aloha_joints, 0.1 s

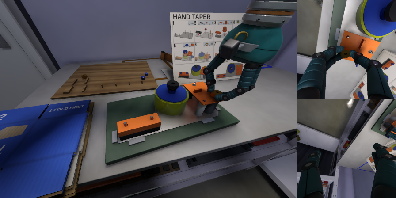R joints 96 86 -66 141 93 -91 8, 344 -250 275, 32 -12 -94, 35 94 0, 126, tips 0 -75 146, 12 74 147, -12 74 147. L joints 90 23 -79 79 -96 85 132, 466 -22 97, 4 6 -100, 53 85 7, 14, tips 0 15 145, 12 -14 146, -12 -16 146. Torso joints 487. Base. Head 28 40. Camera 183 40 254, 68 36 -64, 47 -88 0
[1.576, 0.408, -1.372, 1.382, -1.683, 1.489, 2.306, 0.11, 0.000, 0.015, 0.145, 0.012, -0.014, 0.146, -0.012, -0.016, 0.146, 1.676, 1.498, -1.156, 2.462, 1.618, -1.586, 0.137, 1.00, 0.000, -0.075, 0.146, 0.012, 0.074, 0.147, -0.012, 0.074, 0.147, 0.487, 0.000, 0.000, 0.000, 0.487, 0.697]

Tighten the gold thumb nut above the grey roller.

[1.581, 0.426, -1.387, 1.418, -1.689, 1.458, 1.840, 0.00, 0.000, -0.011, 0.131, 0.012, 0.007, 0.137, -0.012, 0.004, 0.138, 1.676, 1.498, -1.156, 2.463, 1.618, -1.586, 0.137, 1.00, 0.000, -0.075, 0.146, 0.012, 0.074, 0.147, -0.012, 0.074, 0.147, 0.487, 0.000, 0.000, 0.000, 0.487, 0.696]
